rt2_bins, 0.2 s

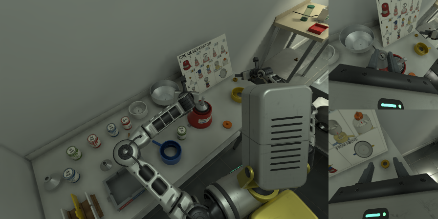R 630 -546 77, 78 -7 -63, -9 -100 0, 55. L 529 -40 243, 67 -47 -58, -58 -82 0, 25. Base. Camera 22 306 873, 58 -24 -78, -45 -89 -6

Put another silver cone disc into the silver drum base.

0 128 128 128 128 128 128 128 116 98 139 128 128 128 220 128 128 128
